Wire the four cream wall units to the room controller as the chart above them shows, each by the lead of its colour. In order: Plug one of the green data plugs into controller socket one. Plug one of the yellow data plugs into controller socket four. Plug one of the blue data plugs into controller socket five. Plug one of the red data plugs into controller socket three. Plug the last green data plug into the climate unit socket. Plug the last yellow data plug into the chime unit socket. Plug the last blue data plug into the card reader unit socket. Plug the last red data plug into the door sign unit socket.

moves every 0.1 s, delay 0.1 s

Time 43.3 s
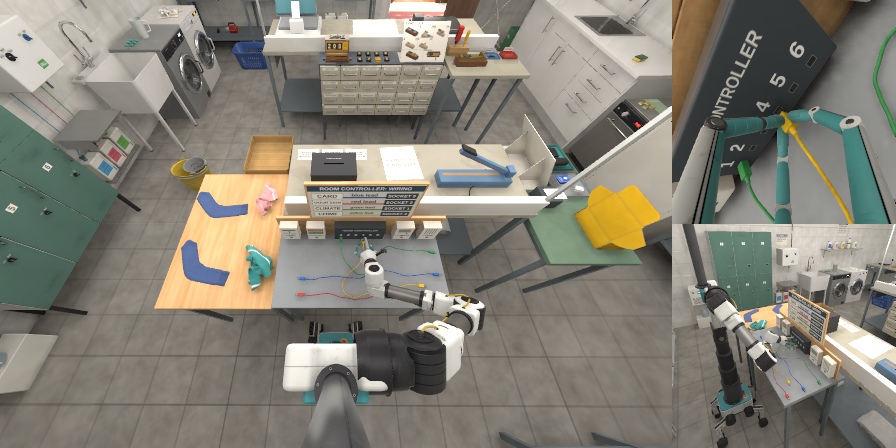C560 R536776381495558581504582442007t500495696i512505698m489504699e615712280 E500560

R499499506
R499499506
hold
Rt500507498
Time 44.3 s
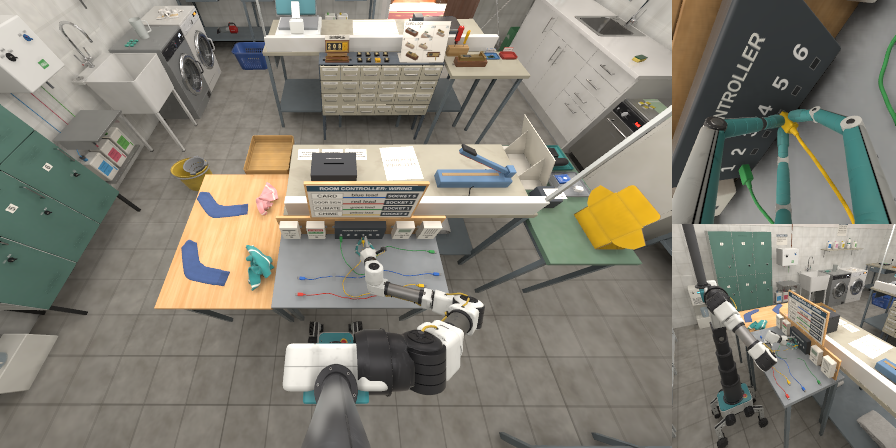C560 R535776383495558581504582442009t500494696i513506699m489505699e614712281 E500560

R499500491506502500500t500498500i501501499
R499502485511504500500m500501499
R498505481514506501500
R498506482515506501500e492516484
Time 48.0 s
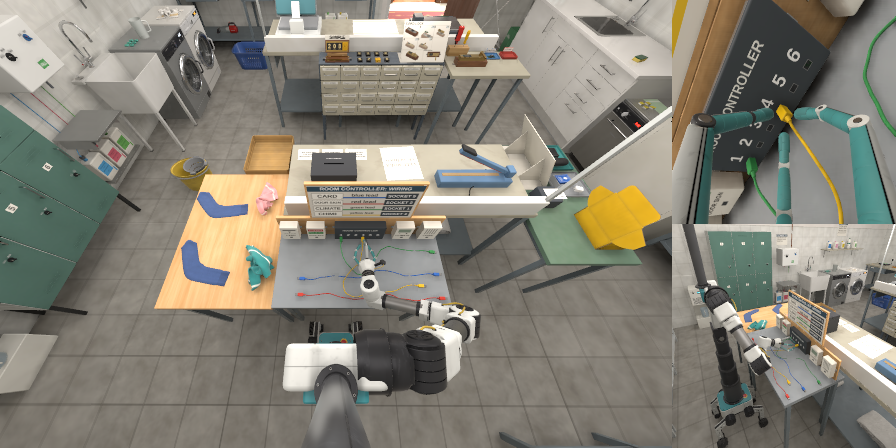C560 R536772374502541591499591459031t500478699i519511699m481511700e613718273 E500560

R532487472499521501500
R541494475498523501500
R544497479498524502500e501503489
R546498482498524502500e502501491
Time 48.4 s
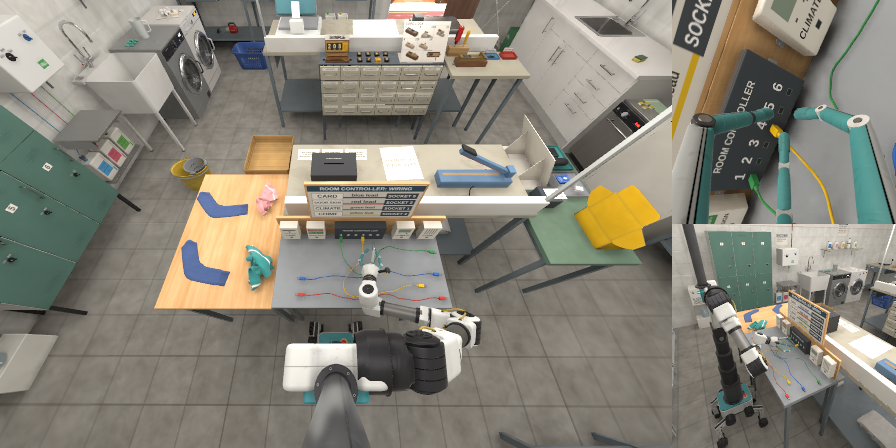C560 R548766365522543588488590459031t500478699i519511699m481511700e613720268 E500560

R547498483498524501500e501501492
R547498484498524501500e501501491
R547498484498524501500e501500492
R547498485498524501500e502499493
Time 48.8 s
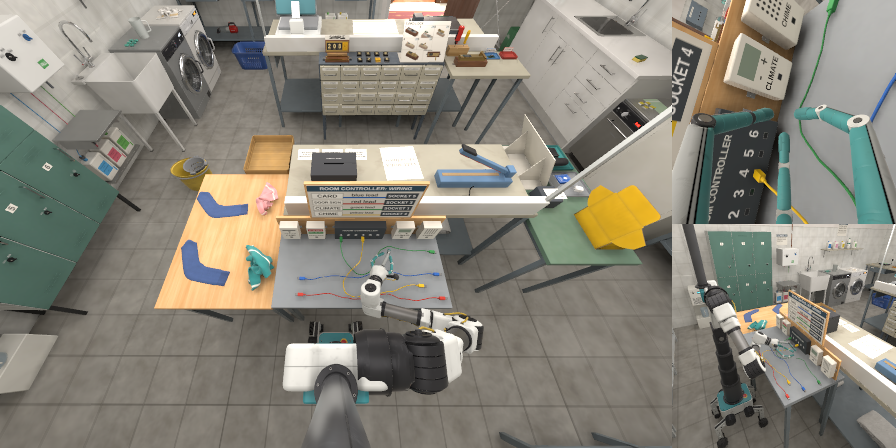C560 R566766358545546577474589462031t500478699i519511699m481511700e613720265 E500560

R547498486498524501500
R548499486498524501500
R548499487498524501500
R548500487498524501500
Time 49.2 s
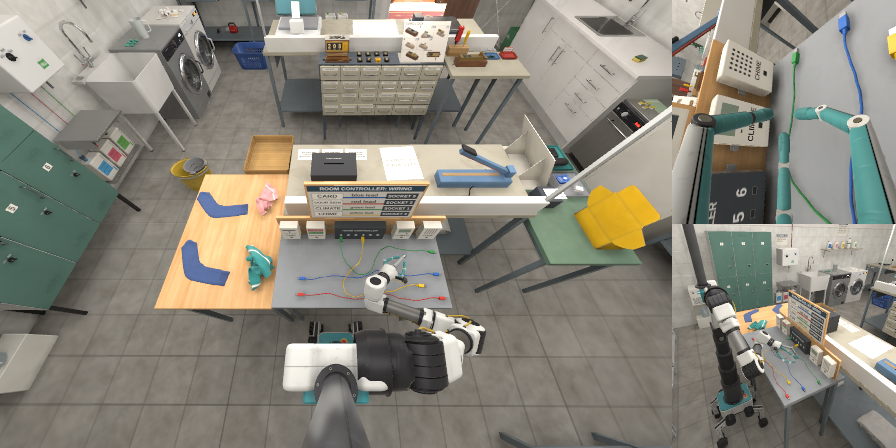C560 R587766351566549557461587470031t500478699i519511699m481511700e614720262 E500560

R548500487498524502500
R549501487498524502500
R549503487498524502500
R548508487498524501500
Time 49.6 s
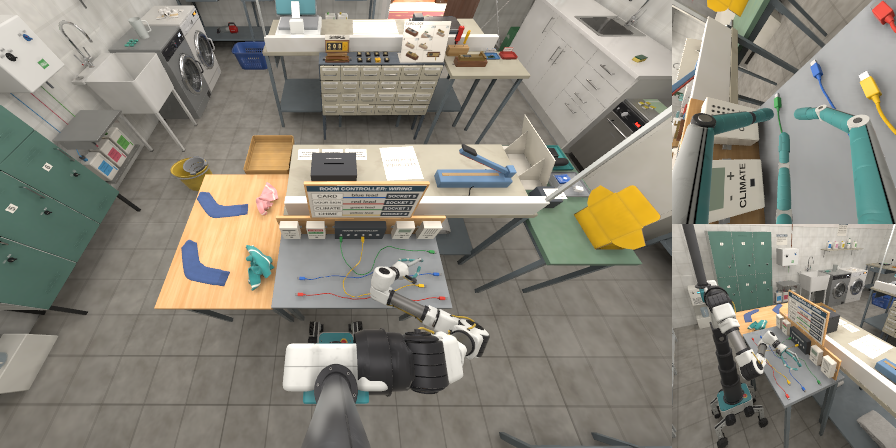C560 R603767346577552537452585479031t500478699i519511699m481511700e615719261 E500560

R546514488498523501500
R539523491499518501500
R530529494499512501500
R519527496499507500500
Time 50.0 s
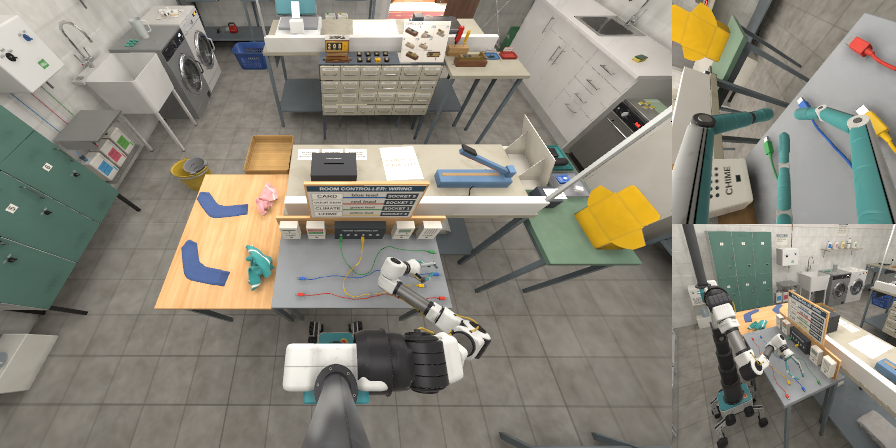C560 R621772340583554514447584492031t500478699i519511699m481511700e615720260 E500560

R511520498500503500500
R505510499
hold
hold
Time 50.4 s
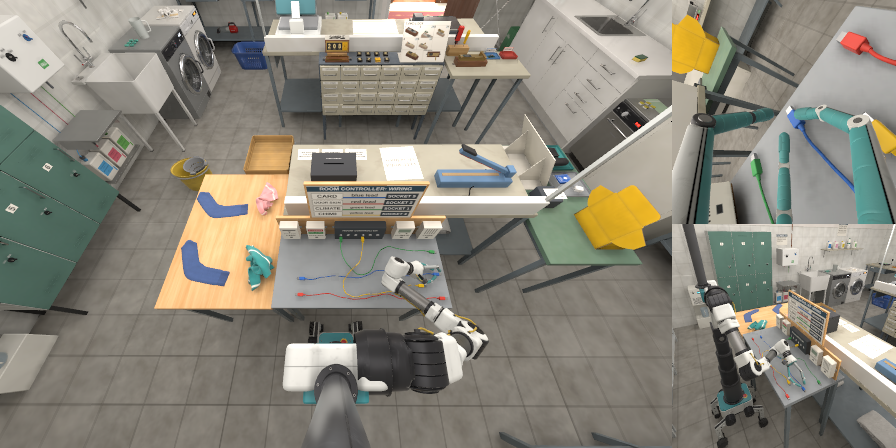C560 R626780339584554508446584495031t500478699i519511699m481511700e614721259 E500560

hold
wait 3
R498498500
hold
hold
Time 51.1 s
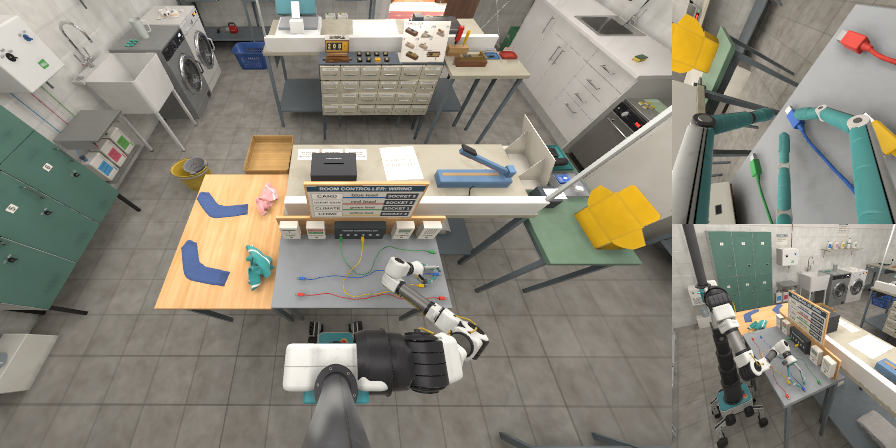C560 R626780339584554509446584495031t500478699i519511699m481511700e614721260 E500560

hold
R499499500500504500500
R500500501500509500500
R499501504500514500500
R500503504500516500500e461531507
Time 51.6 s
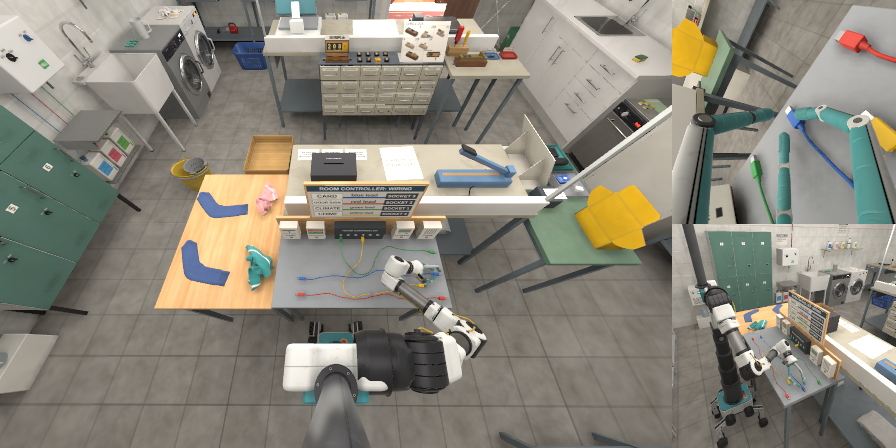C560 R626780340584554505446584497031t500478699i519511699m481511700e612722261 E500560

R503505501500512500500e462530498
R506510496
R507510496
R506511497
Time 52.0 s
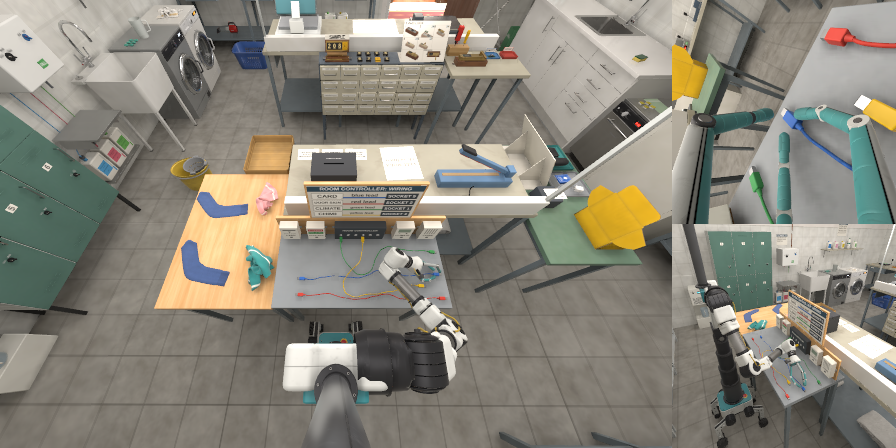C560 R628783339583555492446584505031t500478699i519511699m481511700e601731262 E500560

R504509499
R502506499
hold
R500502499
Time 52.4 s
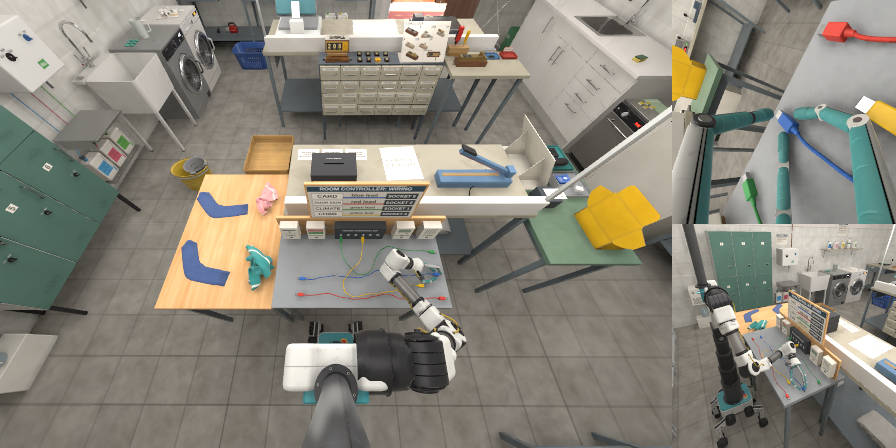C560 R630786339584554492446584505029t500478699i519509699m482509699e601731262 E500560

Ri500503501
Rt500505500i495500501m505499501
Rt500511500i491497501m509497501
Rt500512500i490497500m510497500
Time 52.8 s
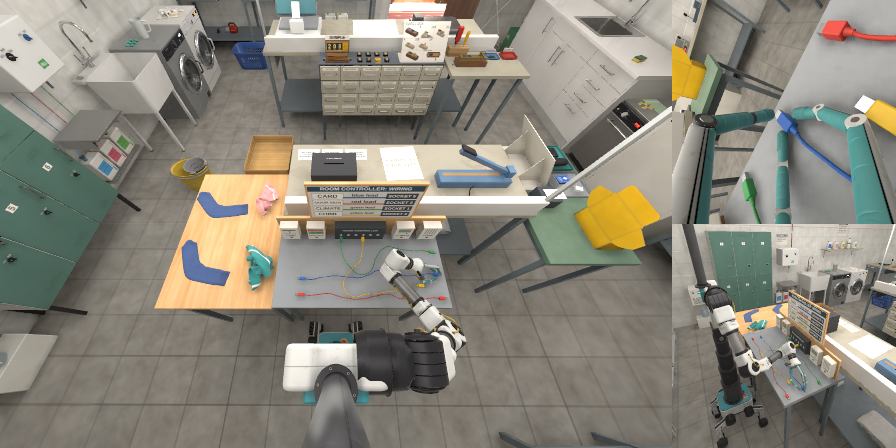C560 R630787339584554492446584505023t500482699i516507699m484507700e601732262 E500560

R500500499t500505498i492498497m508497497
Rt500509495i483493492m517492492
Rt500516492i472487486m528487486
Rt500517492i470486485m530486485
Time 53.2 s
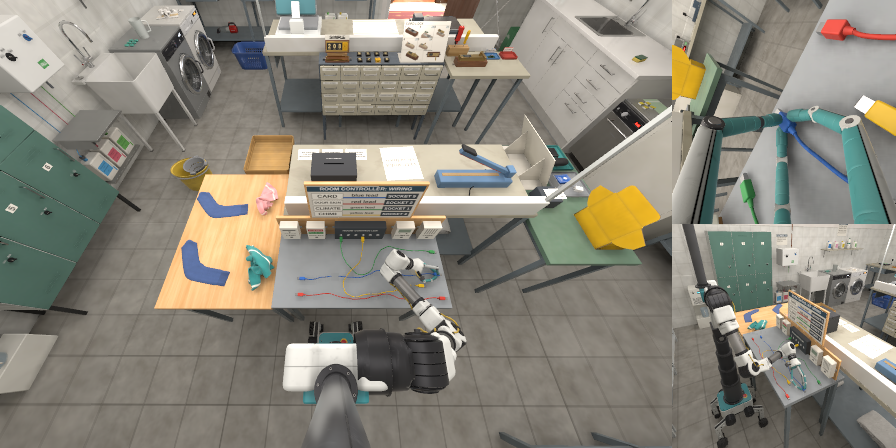C560 R630787339584554492446584505008t500493696i512503698m489503699e601731262 E500560

Rt500515494m530487485
Ri470487486
Rt500513495
Rm530487485
Rm531488485
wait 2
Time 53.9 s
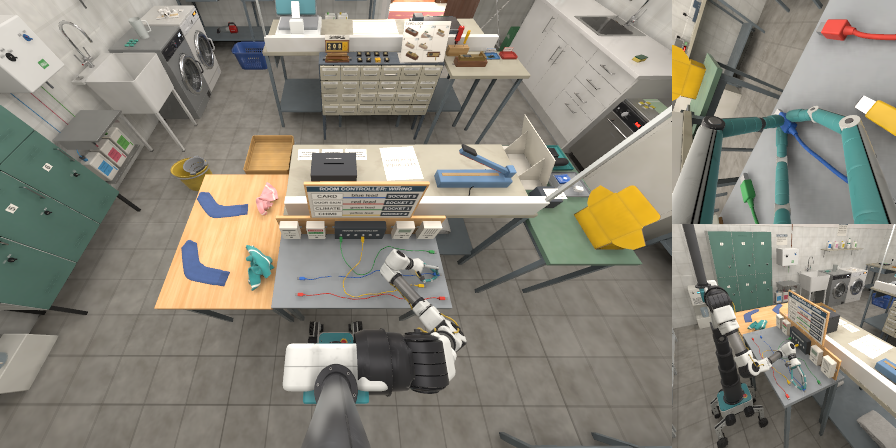C560 R630787339584554492446584505007t500494696i512503698m489503698e601731262 E500560

R497493499
R495487500
R491476500500498500500i469488485
R488468501500495500500
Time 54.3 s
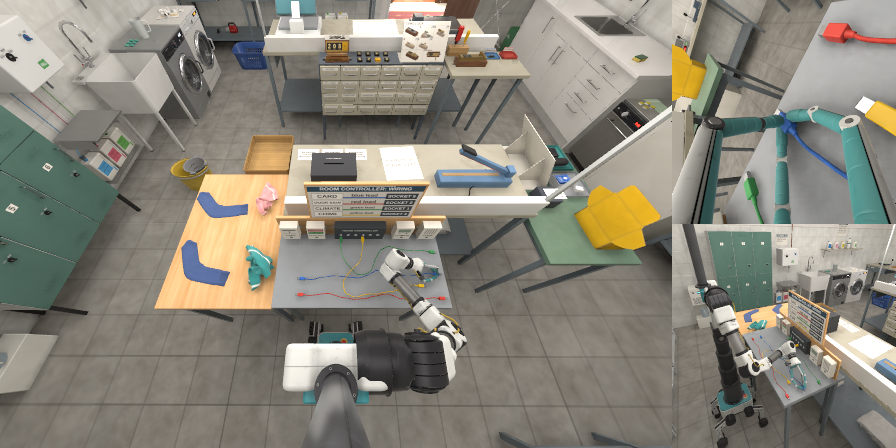C560 R628784339584555493446584505007t500494696i512503698m489503698e601731262 E500560

R484463501500488500500
R480464501500483500500
R474470503500479499500t500512496m532489485
R468477505500479499500
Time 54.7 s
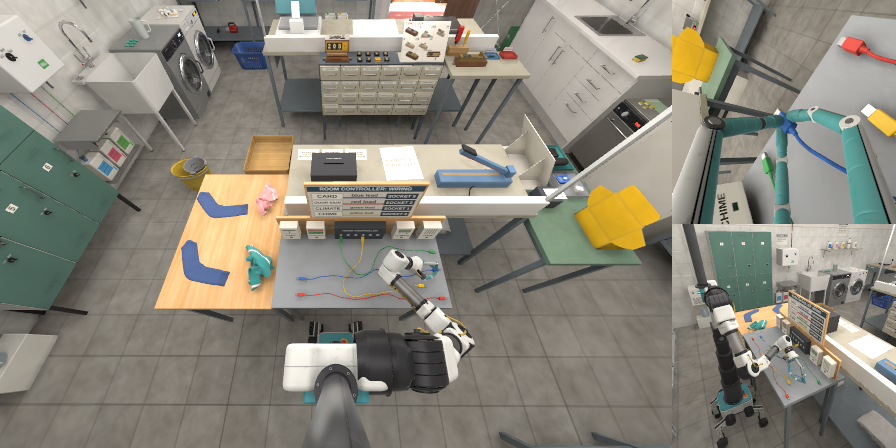C560 R623773341583555506445584497007t500494696i512503698m489503698e605728259 E500560

R463484507500478499500
R461488508500478500500
R461492508500478500500i468489485m532489485
R462494508500478500500
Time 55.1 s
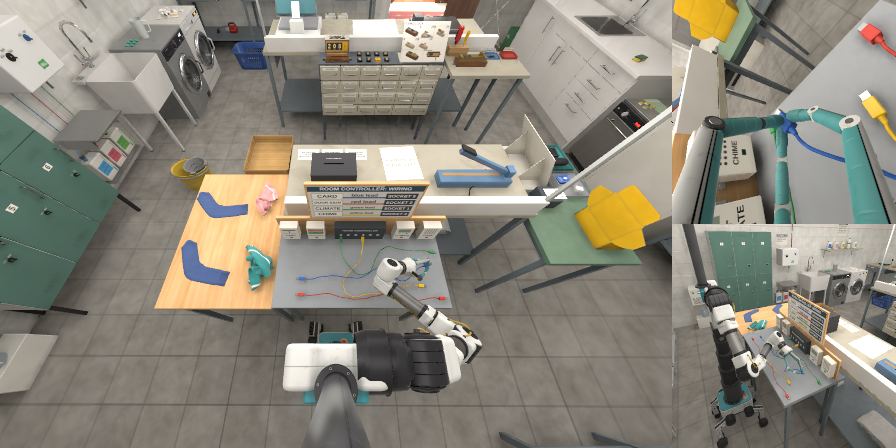C560 R610767345579554528449584482007t500494696i512503698m489503698e610725256 E500560

R462496509500478500500
R461497509500478500500
R461497509500478500500
R462497509500478500500
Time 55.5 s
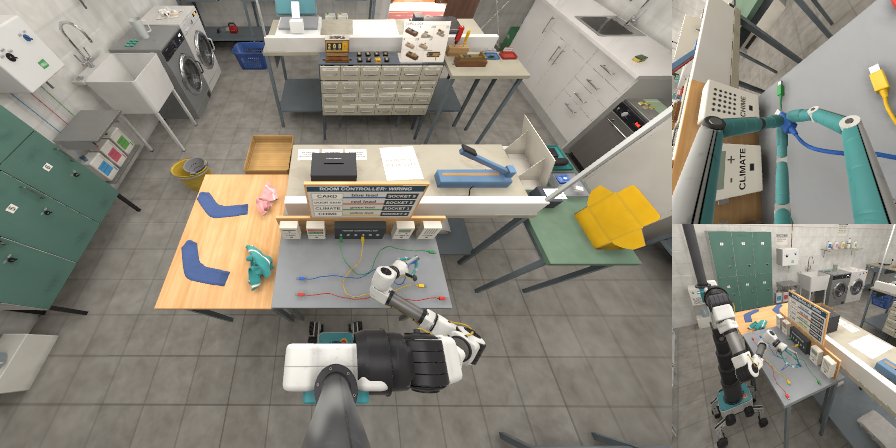C560 R594766351567554550457584467007t500494696i512504698m489503698e612723256 E500560

R462498510500478500500
R462499510500478500500
R463499510501478500500i467490485m533490485
R463499510501477501500
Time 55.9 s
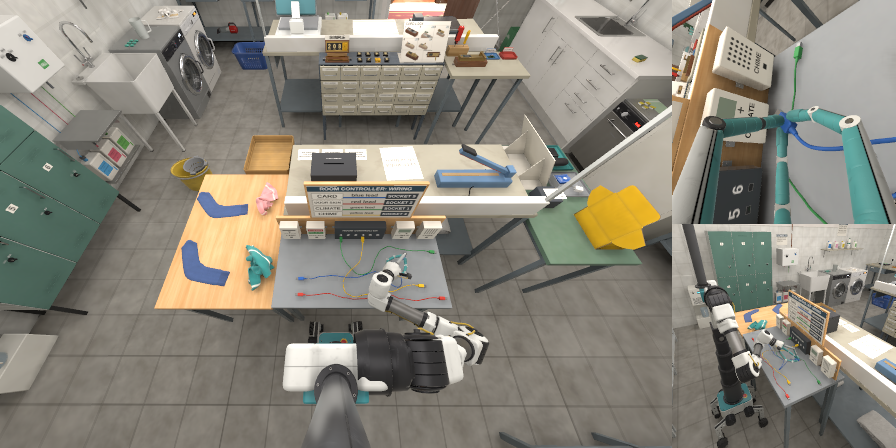C560 R582766355554554564466584458007t500494696i512504698m489503698e614722256 E500560

R463500510500477501500
R463500511500477500500t500511496
R463500512500478500500
R464501512500478500500m533490484
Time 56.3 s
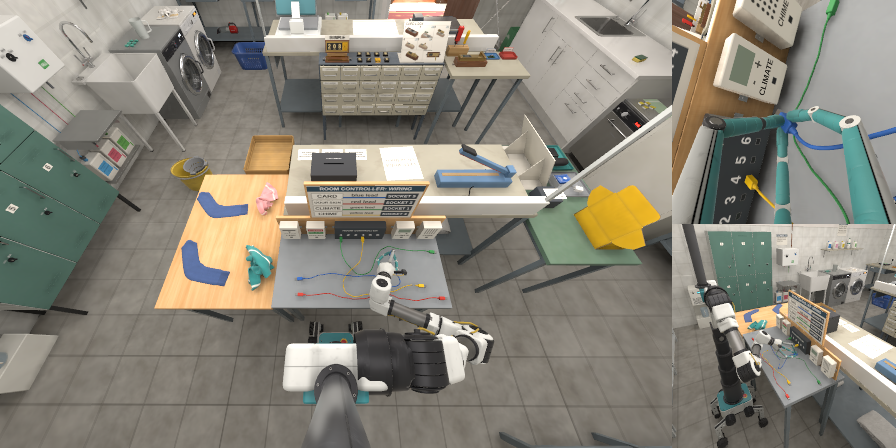C560 R567766361534554577479584450007t500494696i512504698m489504698e617718256 E500560

R465502513500478501500
R466505514500478500500
R468510516500479501500t500510496
R471515520500481500500
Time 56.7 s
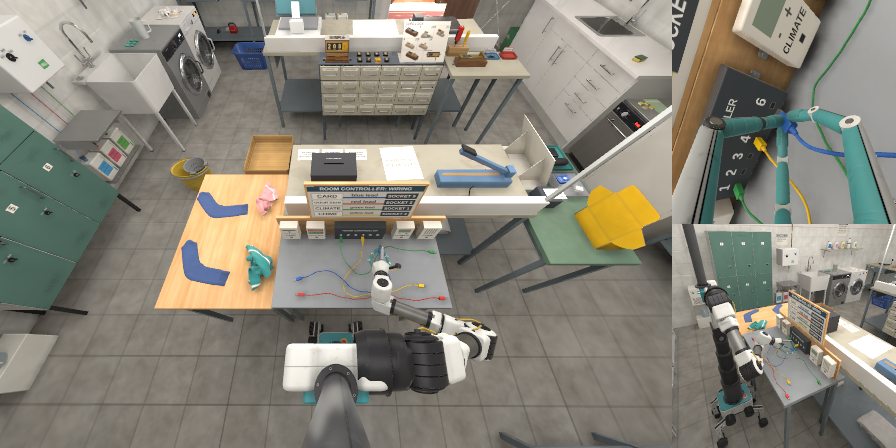C560 R554768366513555583492584446007t500494696i512504698m489504698e619716259 E500560

R478517524500487500500i466490485
R485516527
R491512523
R496507516t500510497i467491485
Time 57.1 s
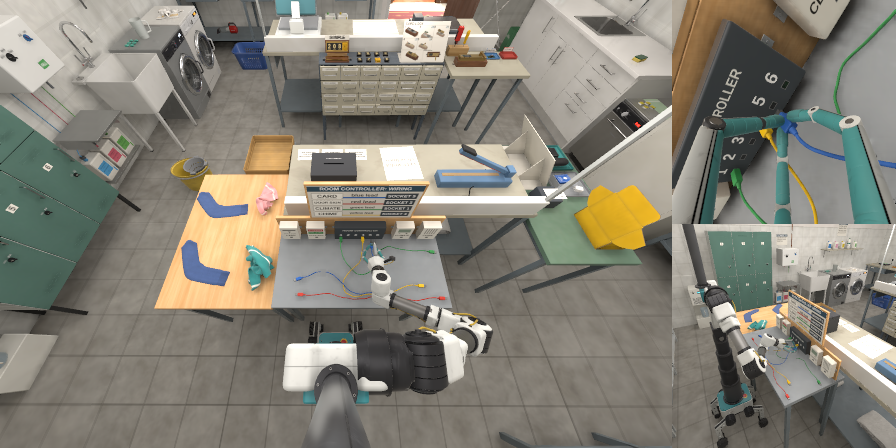C560 R546774375501555584500584445007t500494696i512504698m489504698e617716263 E500560

R498502508
hold
hold
Rt500509496
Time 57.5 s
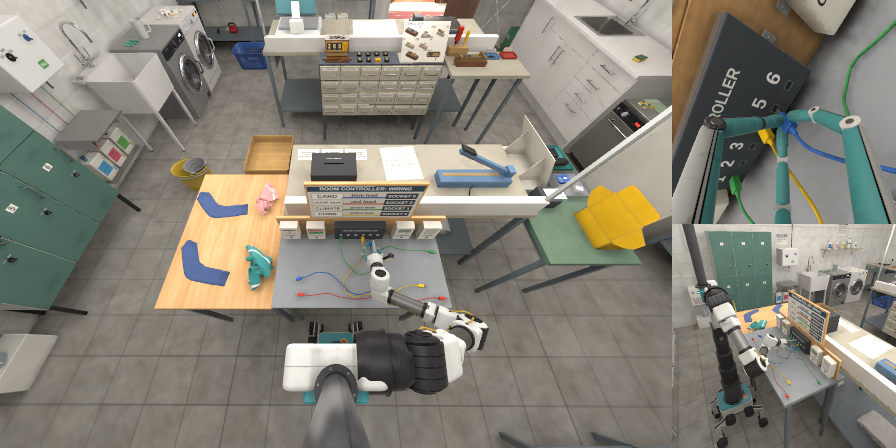C560 R545776378500555584500584445007t500494696i512504698m489504698e615718266 E500560

Rm533491484
Ri466490484
R499499503499499500500t500509497
R499499506498498500500i466491485m534490484
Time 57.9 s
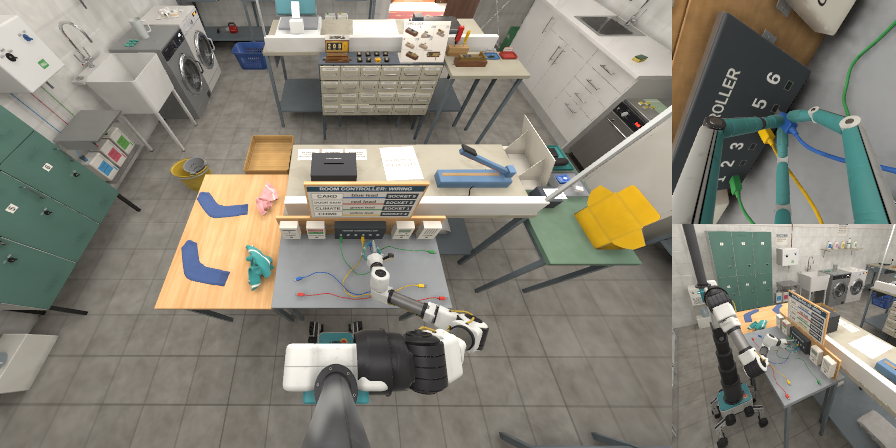C560 R545776379500555584500584445007t500494696i511504698m489504698e615718266 E500560

R499499508
R499500507
R498499507m534491484
R499499506t500508497
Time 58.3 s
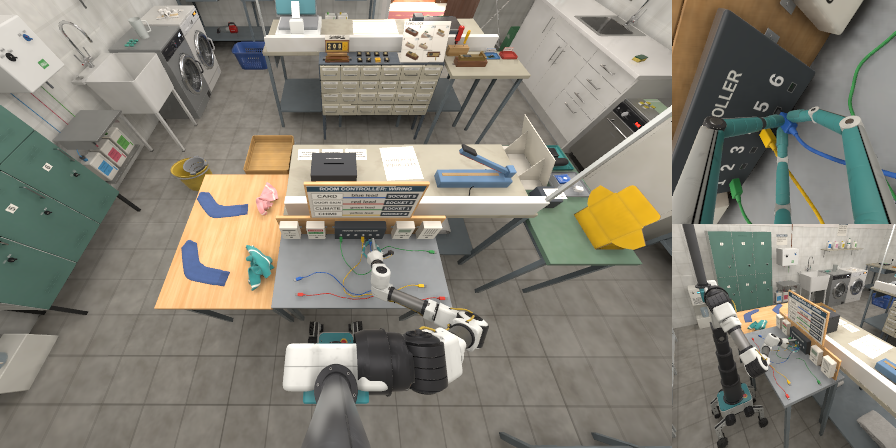C560 R545776381499556583501583444007t500494696i511505698m489504698e615717268 E500560

R499498506
R499499506
hold
R498499504500500500500i466490484
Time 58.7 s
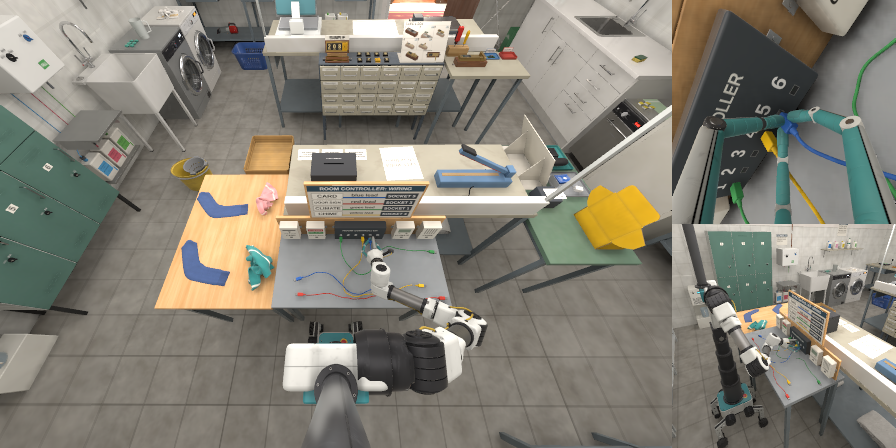C560 R545776383499556583501583444007t500495696i511505698m489505698e615718269 E500560

Rt500507498
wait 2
R499498501t500503499i482495493m518495493
R499498500t500500499i500500501m500500501
R499499499t500499500i501500500m499500500
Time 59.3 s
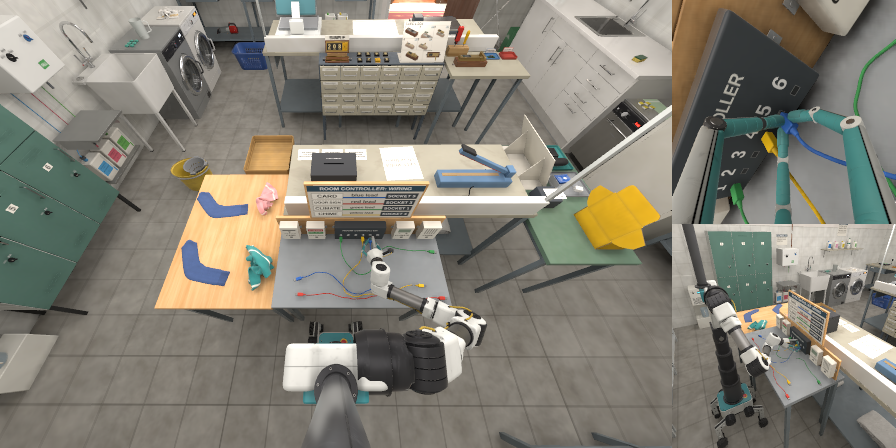C560 R545776383499557582501582443009t500494696i512506699m488505699e615718269 E500560

R499499497501500500500t500498500i501500500m499500500
R499500491505501500500i500500499m500500499
R499501485510501500500
R498505480513501500500
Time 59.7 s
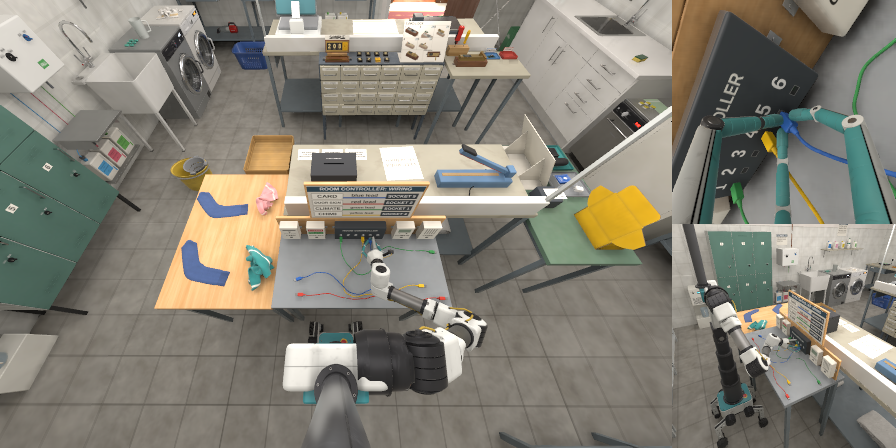C560 R545776382499554584501584446012t500492696i514506699m487505699e615718268 E500560

R499506481514501500500
R498505486510501501500
Rt500498501m500501500
R499499498502500500500t500495503i500501501m499502501
